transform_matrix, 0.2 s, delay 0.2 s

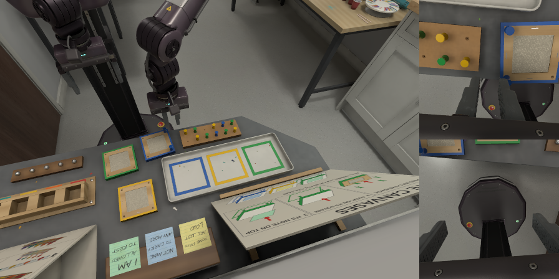R 307 1 995, 0 0 -100, 0 -100 0, 110. L 432 166 875, 1 0 -100, -17 -99 0, 23. Base. Camera 873 77 1415, -50 26 -83, 43 90 2
right matrix: 1.000 0.000 -0.002 0.307 0.000 -1.000 -0.001 0.001 -0.002 0.001 -1.000 0.995; gripper: 0.110
left matrix: 0.985 -0.172 0.006 0.432 -0.172 -0.985 -0.005 0.166 0.007 0.004 -1.000 0.875; gripper: 0.023
base: 0.000 0.000 0.000

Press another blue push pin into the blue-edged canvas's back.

right matrix: 1.000 0.001 -0.002 0.308 0.001 -1.000 -0.001 0.002 -0.002 0.001 -1.000 0.995
left matrix: 0.985 -0.172 0.003 0.478 -0.172 -0.985 -0.005 0.250 0.004 0.005 -1.000 0.867
